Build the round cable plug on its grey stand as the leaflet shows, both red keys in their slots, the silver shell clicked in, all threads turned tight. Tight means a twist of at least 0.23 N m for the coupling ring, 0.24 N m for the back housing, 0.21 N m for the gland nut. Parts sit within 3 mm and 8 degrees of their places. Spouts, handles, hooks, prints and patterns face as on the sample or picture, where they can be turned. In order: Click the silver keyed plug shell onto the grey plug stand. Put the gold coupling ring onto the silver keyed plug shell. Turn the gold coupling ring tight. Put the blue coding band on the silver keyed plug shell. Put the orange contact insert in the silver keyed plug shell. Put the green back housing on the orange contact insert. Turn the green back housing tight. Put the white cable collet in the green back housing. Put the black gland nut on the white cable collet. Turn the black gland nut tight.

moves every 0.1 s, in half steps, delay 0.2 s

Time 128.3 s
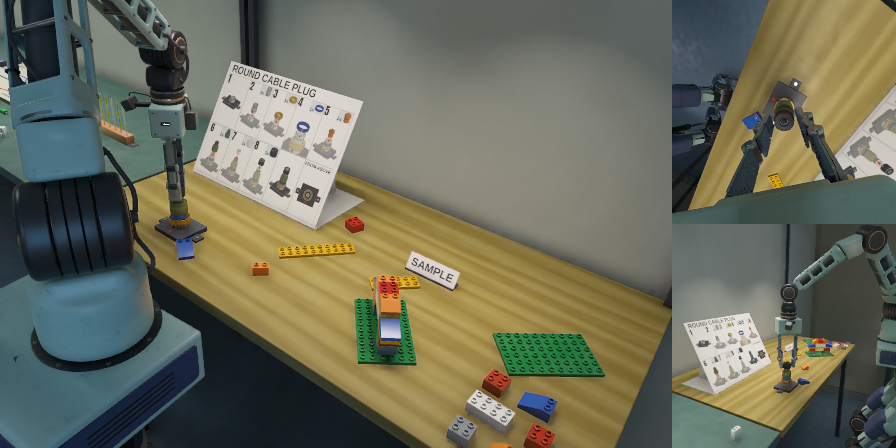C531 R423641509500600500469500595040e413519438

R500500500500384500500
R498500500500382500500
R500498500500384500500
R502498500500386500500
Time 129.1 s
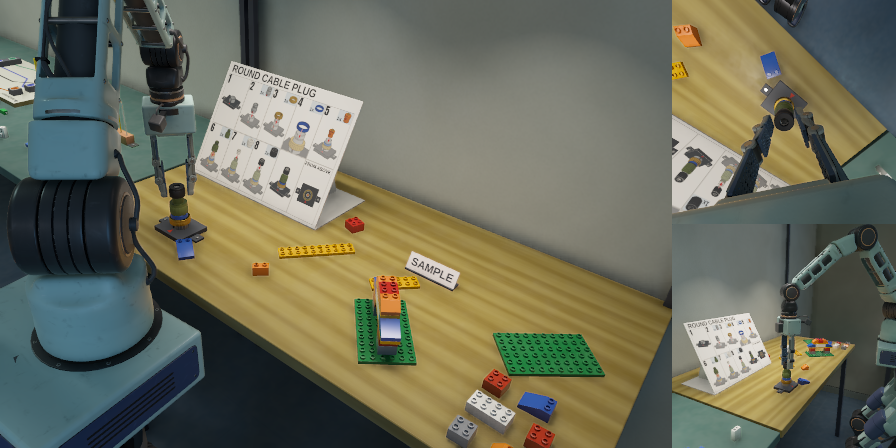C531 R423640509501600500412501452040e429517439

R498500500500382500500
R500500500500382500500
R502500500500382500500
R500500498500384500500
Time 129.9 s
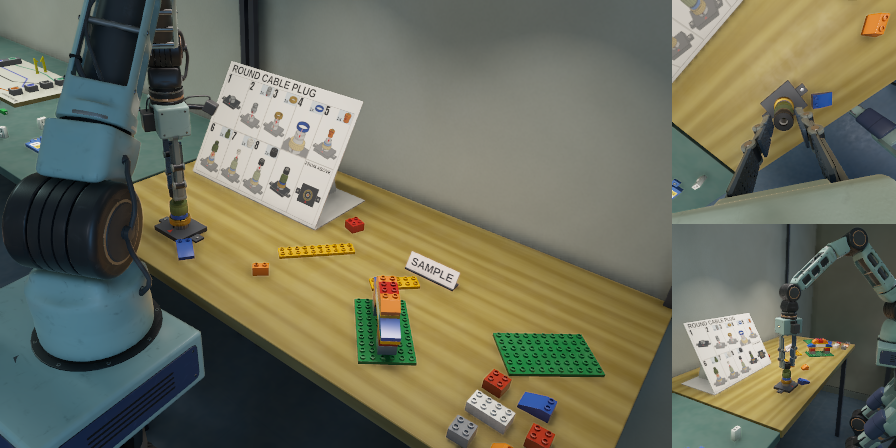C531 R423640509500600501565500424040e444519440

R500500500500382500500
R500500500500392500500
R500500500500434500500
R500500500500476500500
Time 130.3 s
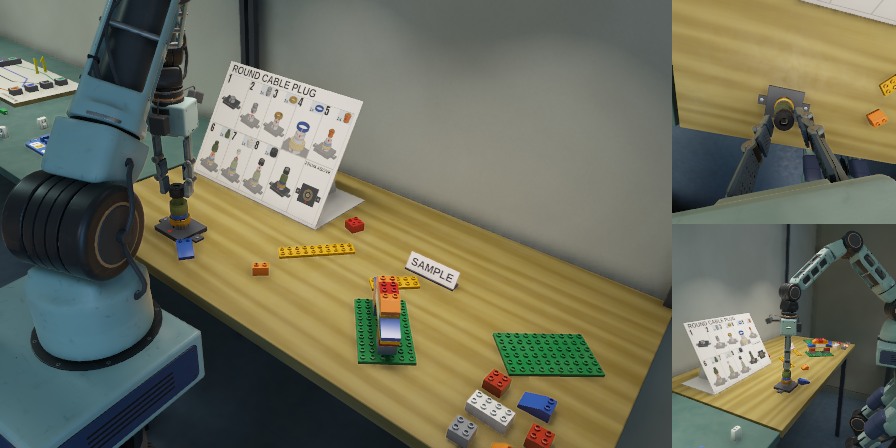C531 R422640509500600500600500500040e451521441

hold
hold
R500500500500504500483
R500500500498510500500
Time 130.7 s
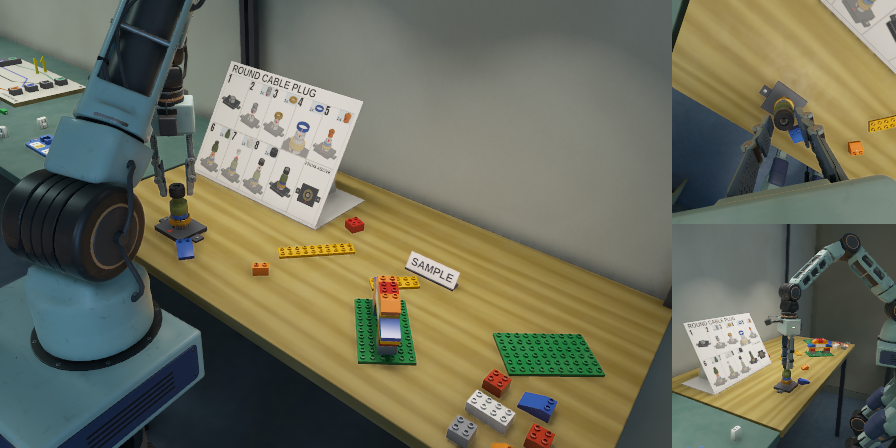C531 R422640509500600500598500520040e452521441

R500500500498528502500
R500500500500548502500
R500500500500576500500
R500500500500598500500
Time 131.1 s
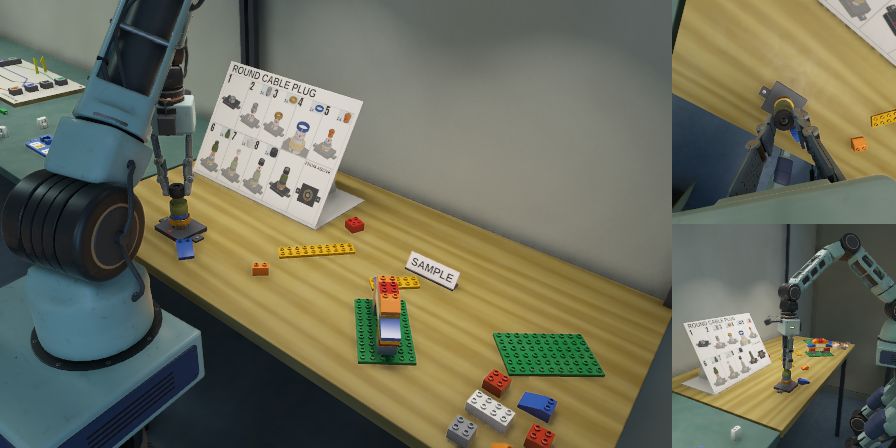C531 R423640509500600500600500505030e451521441

R500500500500608500500
R500502500500608500500
R500502500500610500500
R500502500498610498500
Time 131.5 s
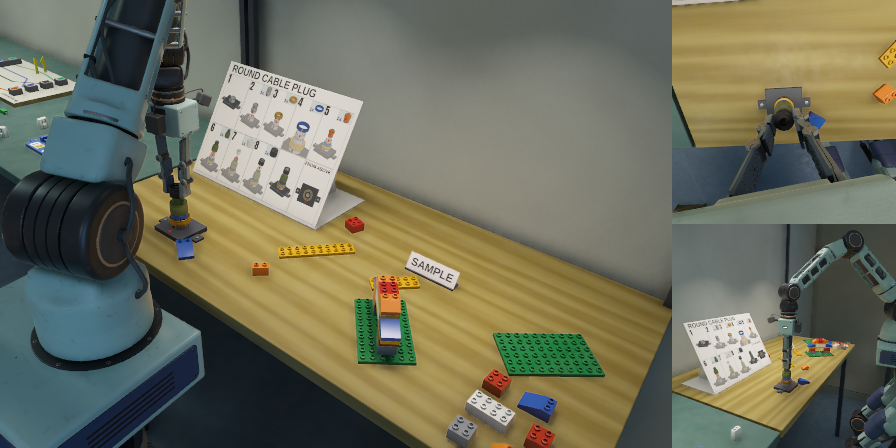C531 R423640509500600500578500438030e444519440

R500502500498608500500e460494497
R500502500500608500500
R500502500498608498500
R500502500498608500500
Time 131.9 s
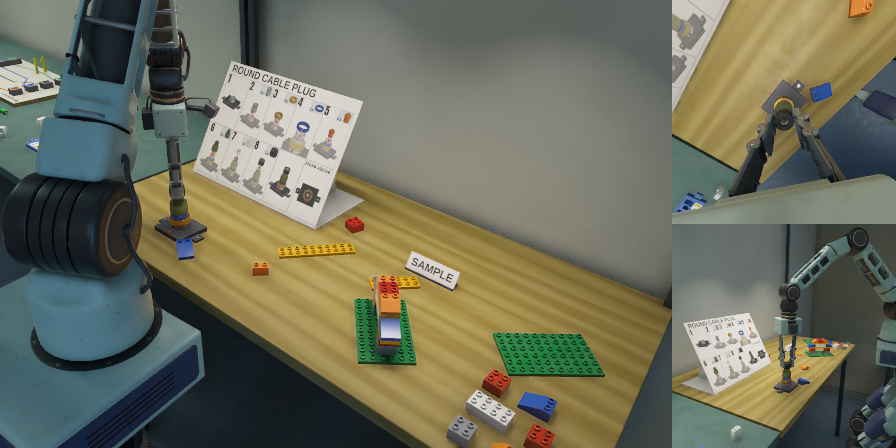C531 R423640509499600500507500400030e436517440

R500502500498608500500
R500502500498608500500
R500502500498608500500
R500502500498610500500
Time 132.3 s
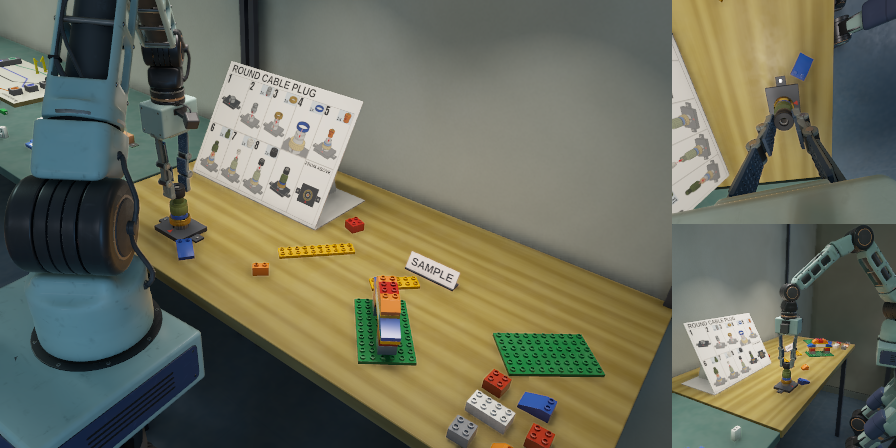C531 R423640509500600500433500426030e430517439

R500502500498610500500
R500502500498610500500
R500502500498610500500
R500504500498610500500e462506499
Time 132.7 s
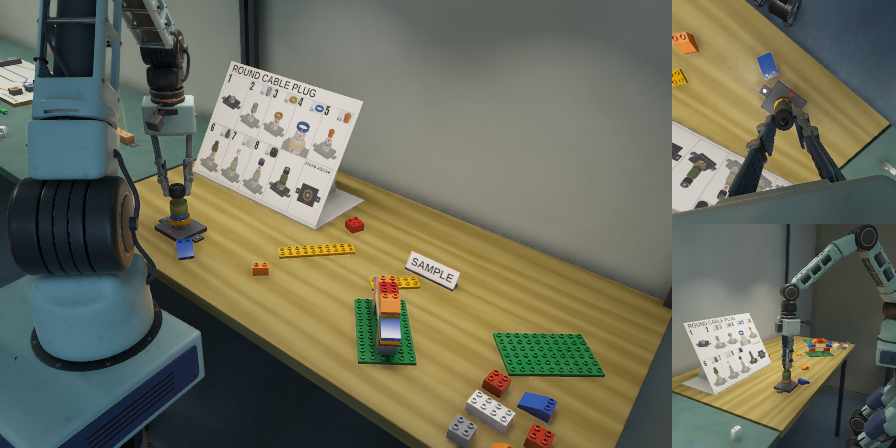C531 R423640509500600500400500499030e423517439

R500504500500608500500
R500504500498608500500
R500504500498610500500
R500504500498610498500
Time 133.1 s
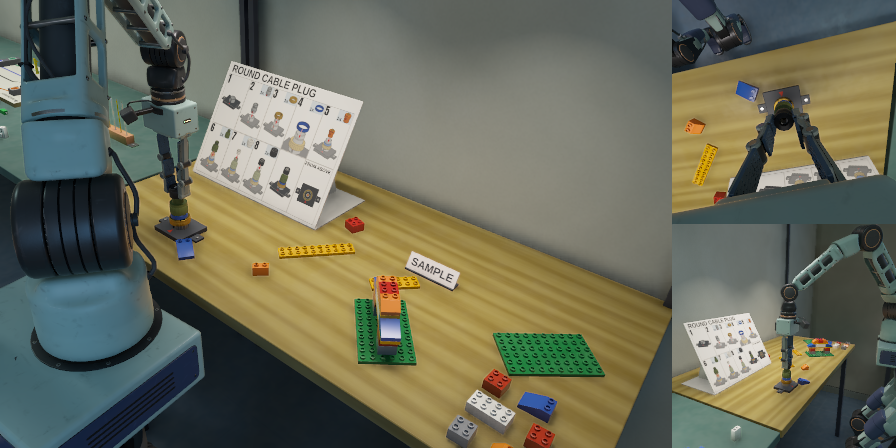C531 R423640509500600500431500573030e416519439

R500504500498608498500
R500504500498608500500
R500504500498610500500e459518503
R500504500498610500500
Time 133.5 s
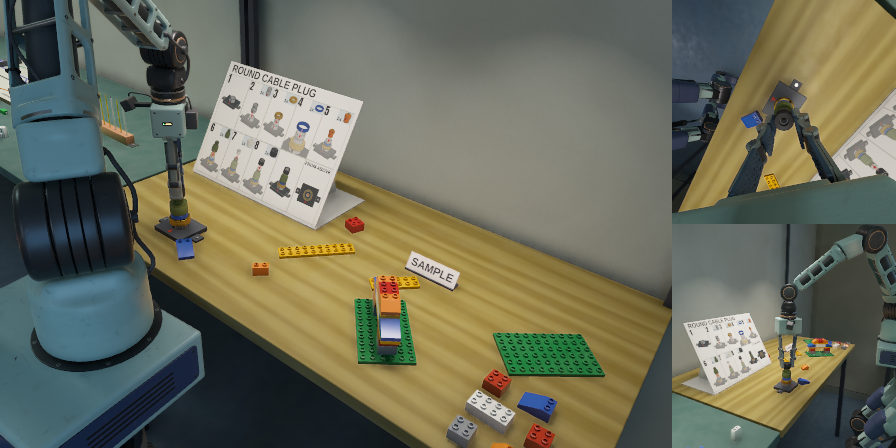C531 R423640509500600501517500599030e409521438

R500504500496608499500
R500504500496610499500
R500506500496610499500
R500506500498600500500
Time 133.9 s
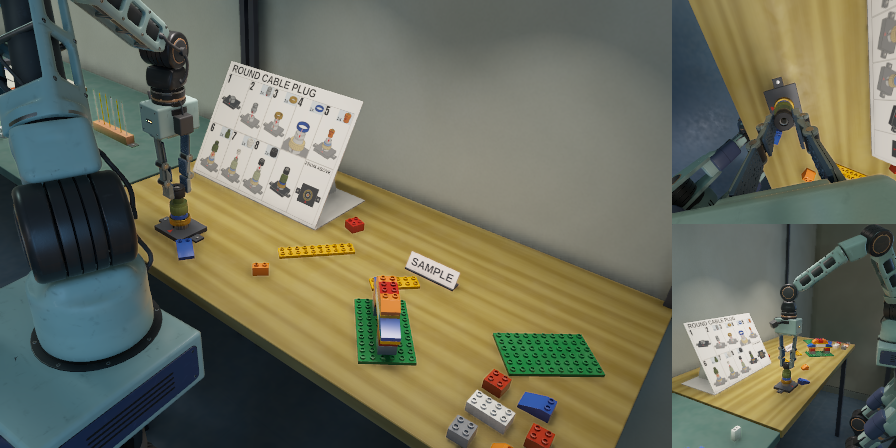C531 R423640509500600500578500562030e400524438

R500504500498564500500
hold
hold
hold
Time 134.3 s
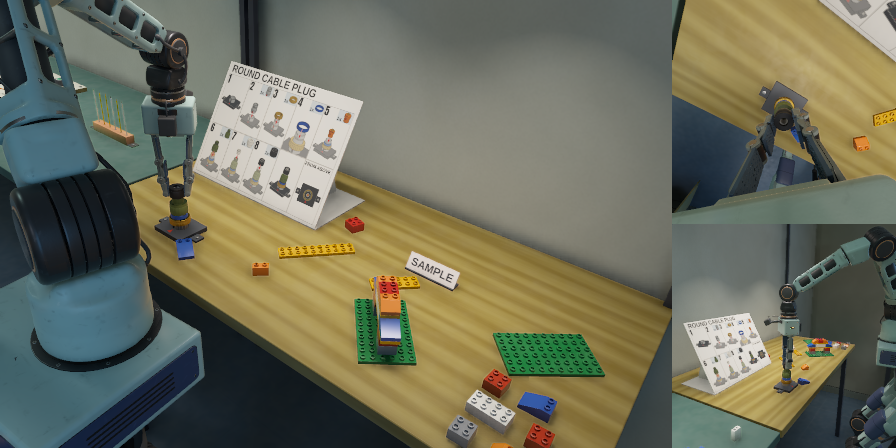C531 R423640509500600500600500508030e396527439

R500504500500496500510
R500504500500490500500
R500504500500472500500
R500502500500450500500
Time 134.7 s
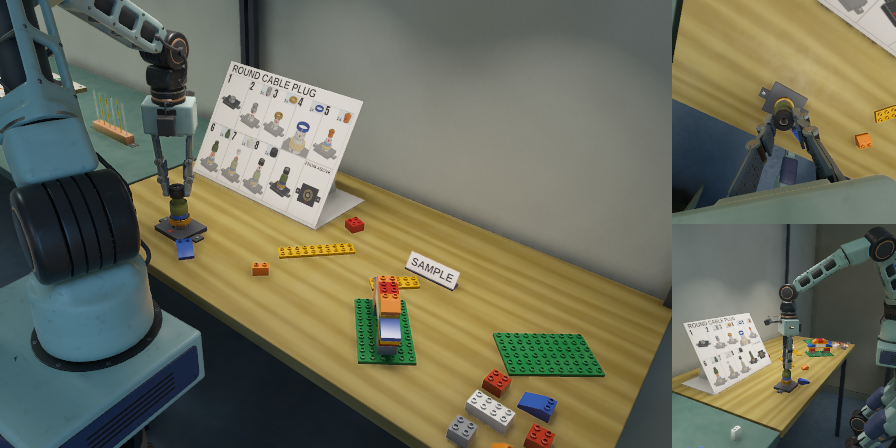C531 R423641509500600500599500511038e396527439

R500500500500424500500
R500500500500402502500e526484499
R502498500502394502500
R500498500502392500500
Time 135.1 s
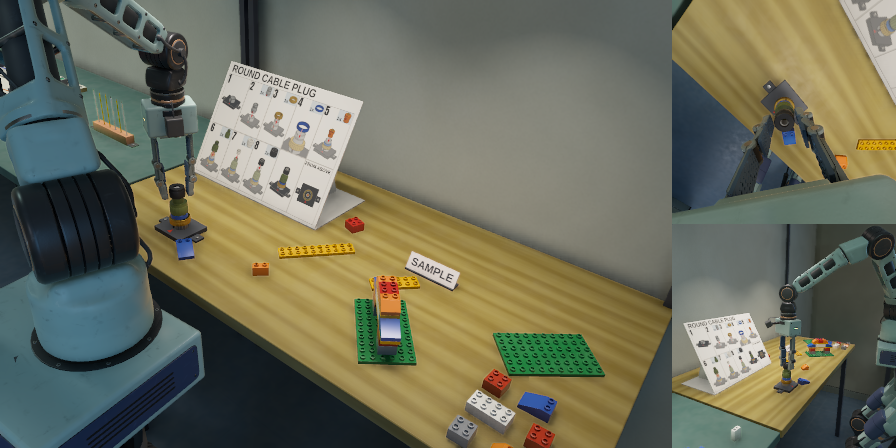C531 R423641509500600500580500560040e401524439

R500500498502390500500
R500500500500390500500
R500500500500392500500
R500500500500392502500
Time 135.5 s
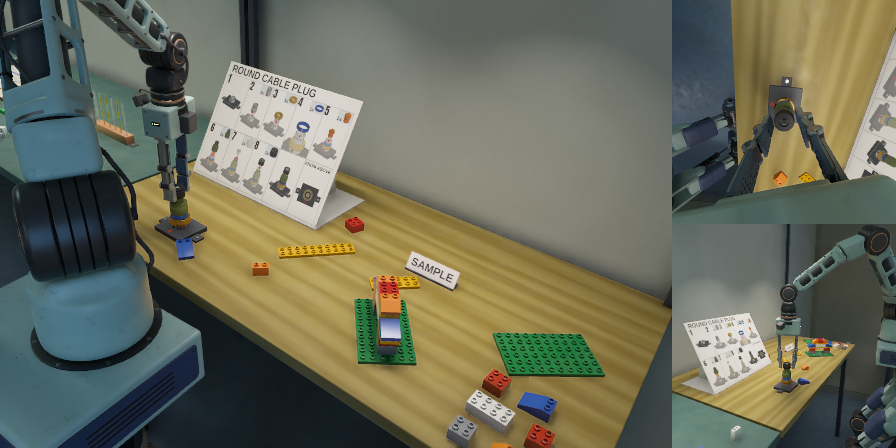C531 R423641509500600500511500599040e409521439

R500500500500392502500
R500498500502390500500
R500498500502392500500
R500500500500392502500
